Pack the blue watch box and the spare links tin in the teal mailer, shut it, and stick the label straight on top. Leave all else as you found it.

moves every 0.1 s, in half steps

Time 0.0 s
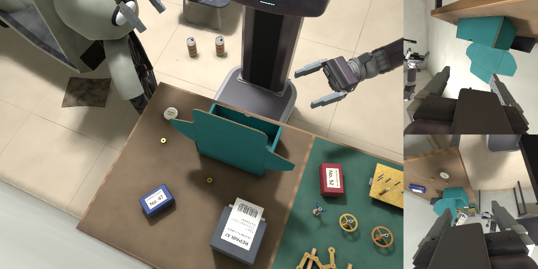C565 R451673426552573457547518587094e440566458 L556692370405507469531503405094e626623374

R500498503 L500498503
B504503501
R500500500 B513510504
B524519508
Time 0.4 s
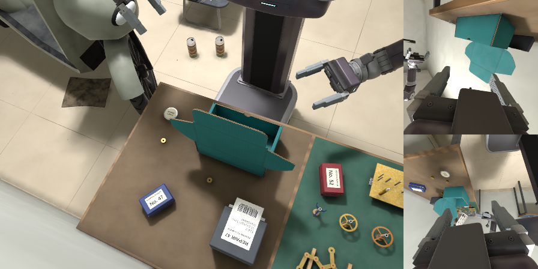C565 R452673422553573457546519587094e441566454 L558691367405507468532502405094e627623372

B534528512
B540533514
B543535515
B542534515
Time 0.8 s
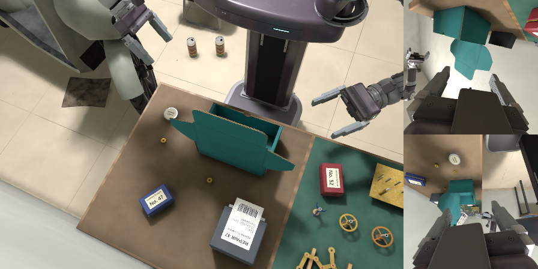C565 R459673393555573460542518589094e445566429 L567692343407507464536503407094e635623354

L500498503 B536530513
B528523510
B517514506
hold
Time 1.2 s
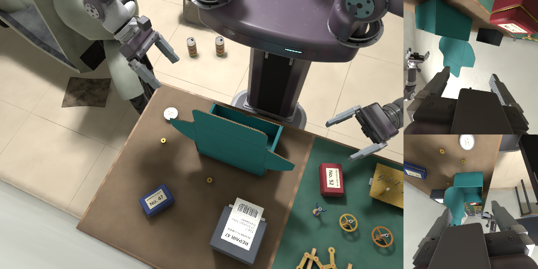C565 R463673377555574461540518590094e450566410 L573692330408507462538503408094e642623341

R497498511
hold
hold
L500502494
